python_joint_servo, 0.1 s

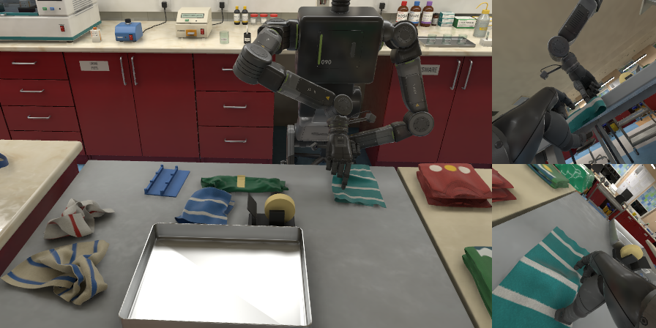R joints 92 17 -118 108 40 -72 109, 452 -15 814, 2 0 -100, 100 0 2, 62, tips 19 -9 122, 15 91 127, 7 44 74, -10 41 66, -22 39 59. L joints 19 21 -95 95 -93 -95 105, 330 20 787, 95 0 -32, -32 0 -95, 34, tips 14 -13 124, 15 -81 126, 6 -43 74, -10 -40 66, -21 -40 59. Torso joints 277. Base. Camera 1579 -262 1520, -86 -4 -51, -5 100 0
right.servo_j([1.614, 0.292, -2.051, 1.888, 0.699, -1.257, 1.908])
right.gripper.move(0.062)
right.move_thumb(0.019, -0.009, 0.122)
right.move_index(0.015, 0.091, 0.127)
right.move_middle(0.007, 0.044, 0.074)
right.move_ring(-0.010, 0.041, 0.066)
right.move_little(-0.022, 0.039, 0.059)
left.servo_j([0.333, 0.364, -1.657, 1.663, -1.620, -1.664, 1.837])
left.gripper.move(0.034)
left.move_thumb(0.014, -0.013, 0.124)
left.move_index(0.015, -0.081, 0.126)
left.move_middle(0.006, -0.043, 0.074)
left.move_ring(-0.010, -0.040, 0.066)
left.move_little(-0.021, -0.040, 0.059)
torso.move(0.277)
base.move(0.000, 0.000, 0.000)

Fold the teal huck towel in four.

right.servo_j([1.608, 0.293, -2.052, 1.873, 0.716, -1.241, 1.893])
right.gripper.move(0.065)
right.move_thumb(0.015, -0.012, 0.123)
right.move_index(0.016, 0.093, 0.127)
right.move_middle(0.006, 0.044, 0.073)
right.move_little(-0.021, 0.039, 0.059)
left.servo_j([0.351, 0.361, -1.641, 1.651, -1.606, -1.646, 1.849])
left.move_thumb(0.015, -0.013, 0.124)
